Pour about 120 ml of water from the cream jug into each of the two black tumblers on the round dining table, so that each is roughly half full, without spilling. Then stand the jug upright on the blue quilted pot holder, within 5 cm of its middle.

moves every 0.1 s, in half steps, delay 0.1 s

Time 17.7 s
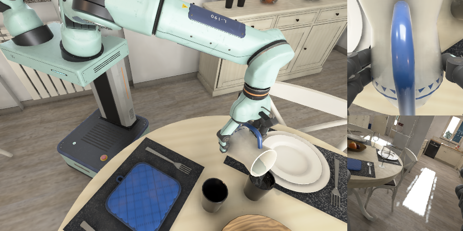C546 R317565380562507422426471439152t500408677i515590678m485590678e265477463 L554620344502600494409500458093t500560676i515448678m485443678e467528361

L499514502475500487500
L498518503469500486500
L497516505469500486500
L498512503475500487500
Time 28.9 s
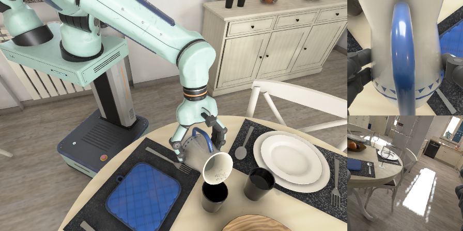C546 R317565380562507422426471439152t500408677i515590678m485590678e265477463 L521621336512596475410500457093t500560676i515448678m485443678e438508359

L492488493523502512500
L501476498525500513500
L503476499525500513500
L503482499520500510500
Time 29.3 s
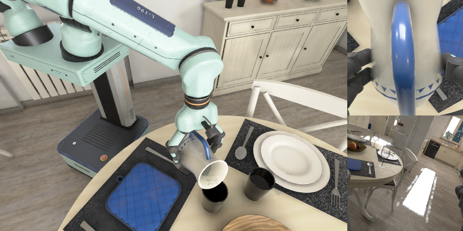C546 R317565380562507422426471439152t500408677i515590678m485590678e265477463 L518621335504599490410500457093t500560676i515448678m485443678e436513355

L501488498511500504500
L500492500505500503500
L500492500
L502494501502500501500
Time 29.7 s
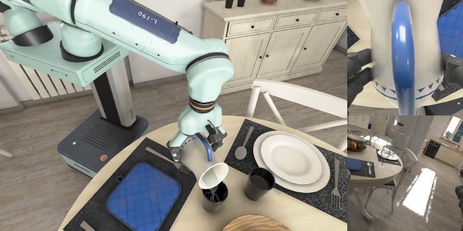C546 R317565380562507422426471439152t500408677i515590678m485590678e265477463 L518619335499600501410500457093t500560676i515448678m485443678e438517354

L500494500
L498492499502500501500
L498492499502500501500
L500492500502500501500
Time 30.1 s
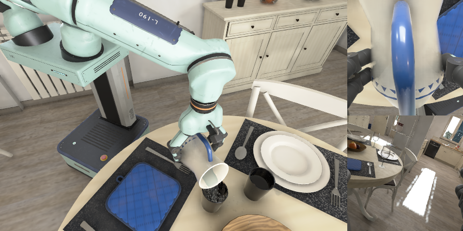C546 R317565380562507422426471439152t500408677i515590678m485590678e265477463 L518619335499600502410500457093t500560676i515448678m485443678e439517354

L502494501502500501500
L500492500502500501500
L500494500503500502500
L500492500
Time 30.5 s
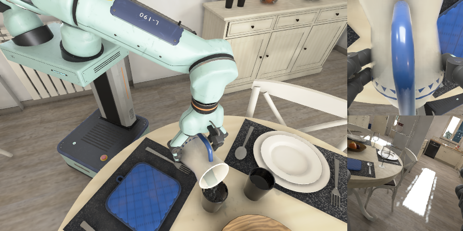C546 R317565380562507422426471439152t500408677i515590678m485590678e265477463 L518618335498600504410500457093t500560676i515448678m485443678e439517354

L500494500502500501500
L500492500502500501500
L500496500500500500500
L499506502487502495500
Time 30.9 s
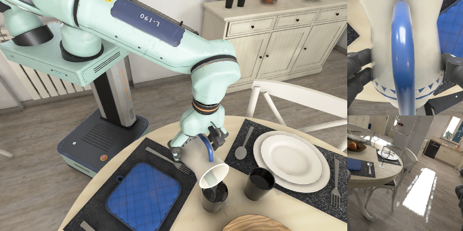C546 R317565380562507422426471439152t500408677i515590678m485590678e265477463 L519618334497600506410500457093t500560676i515448678m485443678e440518354

L497516505475502487500
L496518507470500484500e475466511
L495516504469498486500
L498514503475498487500
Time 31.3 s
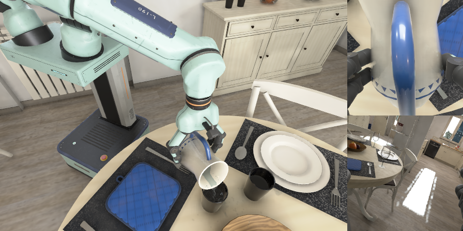C546 R317565380562507422426471439152t500408677i515590678m485590678e265477463 L518622335505599489409500458093t500560676i515448678m485443678e437514355

L500508504482500491500
L498502503491500495500
hold
hold
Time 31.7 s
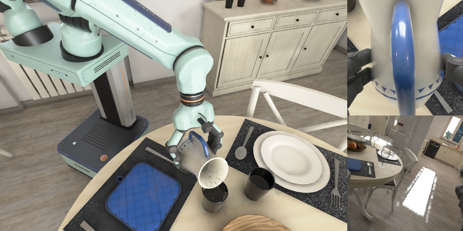C546 R317565380562507422426471439152t500408677i515590678m485590678e265477463 L519624335510597478409500458093t500560676i515448678m485443678e437509358

hold
hold
hold
hold
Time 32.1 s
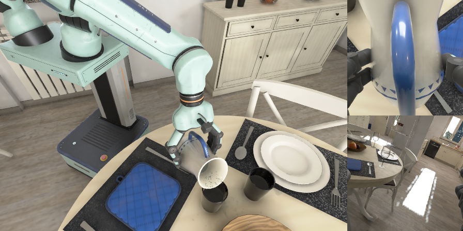C546 R317565380562507422426471439152t500408677i515590678m485590678e265477463 L518624335510597478410500457093t500560676i515448678m485443678e436509357

hold
hold
hold
hold
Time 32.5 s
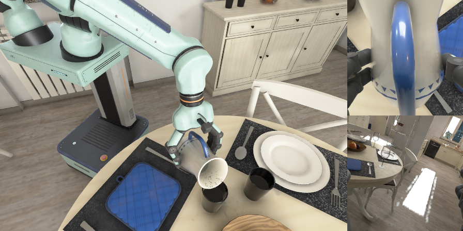C546 R317565380562507422426471439152t500408677i515590678m485590678e265477463 L518624335510597478410500457093t500560676i515448678m485443678e436509357

hold
hold
hold
hold
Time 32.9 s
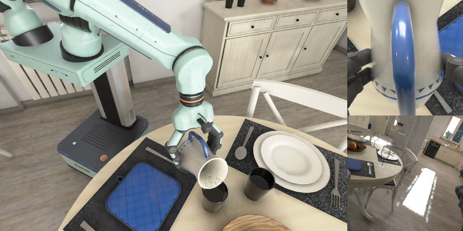C546 R317565380562507422426471439152t500408677i515590678m485590678e265477463 L518624335510597478410500457093t500560676i515448678m485443678e436509357

hold
hold
hold
hold
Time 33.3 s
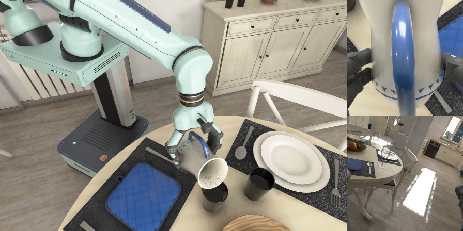C546 R317565380562507422426471439152t500408677i515590678m485590678e265477463 L518624335510597478410500457093t500560676i515448678m485443678e436509357

hold
hold
hold
hold
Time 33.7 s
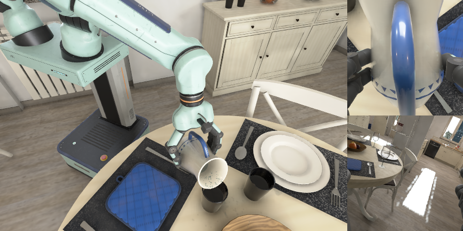C546 R317565380562507422426471439152t500408677i515590678m485590678e265477463 L518624335510597478410500457093t500560676i515448678m485443678e436509357

hold
hold
hold
hold
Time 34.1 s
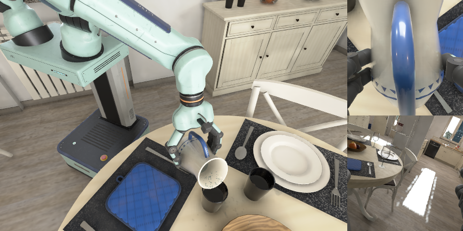C546 R317565380562507422426471439152t500408677i515590678m485590678e265477463 L518624335510597478410500457093t500560676i515448678m485443678e436509357

hold
hold
hold
hold
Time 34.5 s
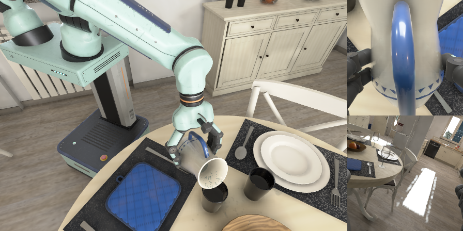C546 R317565380562507422426471439152t500408677i515590678m485590678e265477463 L518624335510597478410500457093t500560676i515448678m485443678e436509357

hold
hold
hold
hold
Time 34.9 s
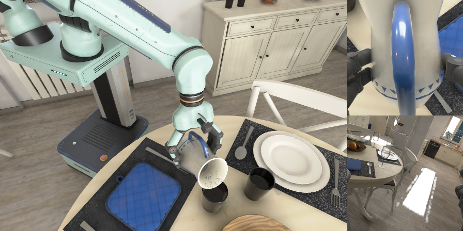C546 R317565380562507422426471439152t500408677i515590678m485590678e265477463 L518624335510597478410500457093t500560676i515448678m485443678e436509357

hold
hold
hold
hold
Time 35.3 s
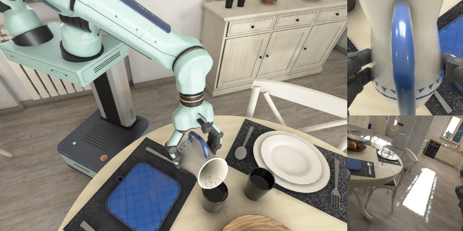C546 R317565380562507422426471439152t500408677i515590678m485590678e265477463 L518624335510597478410500457093t500560676i515448678m485443678e436509357

hold
hold
hold
hold
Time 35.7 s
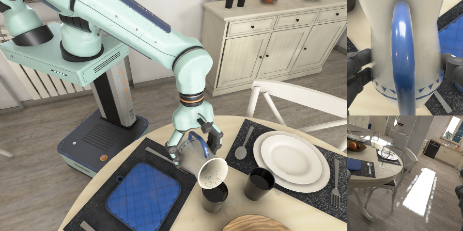C546 R317565380562507422426471439152t500408677i515590678m485590678e265477463 L518624335510597478410500457093t500560676i515448678m485443678e436509357

hold
hold
hold
hold
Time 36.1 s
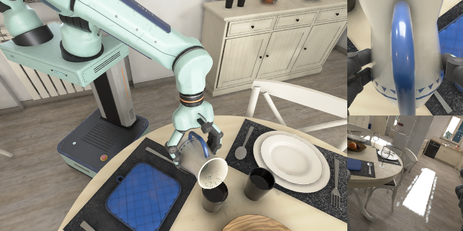C546 R317565380562507422426471439152t500408677i515590678m485590678e265477463 L518624335510597478410500457093t500560676i515448678m485443678e436509357

hold
hold
hold
hold
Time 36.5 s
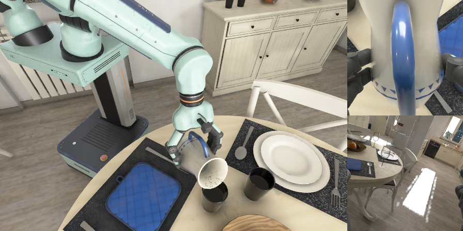C546 R317565380562507422426471439152t500408677i515590678m485590678e265477463 L518624335510597478410500457093t500560676i515448678m485443678e436509357

hold
hold
hold
hold
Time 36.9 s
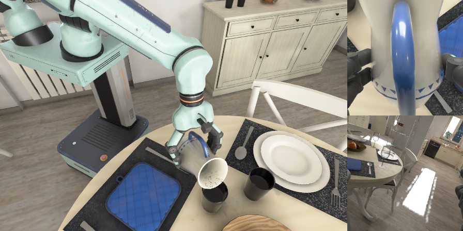C546 R317565380562507422426471439152t500408677i515590678m485590678e265477463 L518624335510597478410500457093t500560676i515448678m485443678e436509357

hold
hold
hold
hold
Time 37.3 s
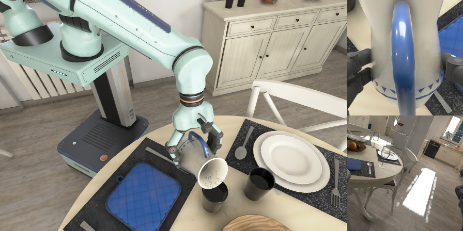C546 R317565380562507422426471439152t500408677i515590678m485590678e265477463 L518624335510597478410500457093t500560676i515448678m485443678e436509357

hold
hold
hold
hold
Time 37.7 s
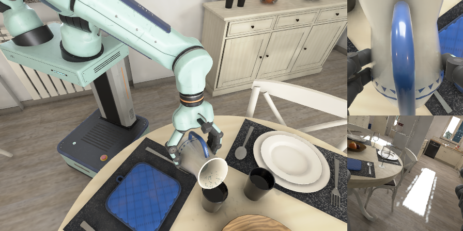C546 R317565380562507422426471439152t500408677i515590678m485590678e265477463 L518624335510597478410500457093t500560676i515448678m485443678e436509357

hold
hold
hold
hold
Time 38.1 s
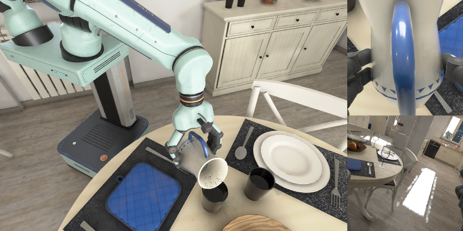C546 R317565380562507422426471439152t500408677i515590678m485590678e265477463 L518624335510597478410500457093t500560676i515448678m485443678e436509357

hold
hold
hold
hold
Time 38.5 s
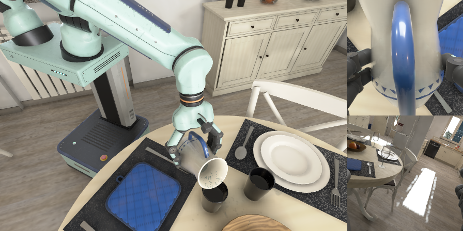C546 R317565380562507422426471439152t500408677i515590678m485590678e265477463 L518624335510597478410500457093t500560676i515448678m485443678e436509357

hold
hold
hold
hold
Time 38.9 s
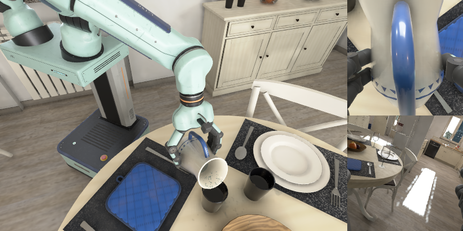C546 R317565380562507422426471439152t500408677i515590678m485590678e265477463 L518624335510597478410500457093t500560676i515448678m485443678e436509357

hold
hold
hold
hold
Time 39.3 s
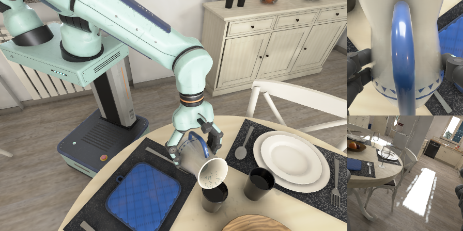C546 R317565380562507422426471439152t500408677i515590678m485590678e265477463 L518624335510597478410500457093t500560676i515448678m485443678e436509357

hold
hold
hold
hold
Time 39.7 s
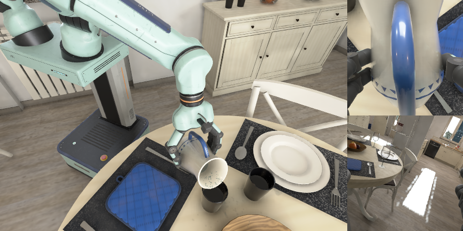C546 R317565380562507422426471439152t500408677i515590678m485590678e265477463 L518624335510597478410500457093t500560676i515448678m485443678e436509357

hold
hold
hold
hold
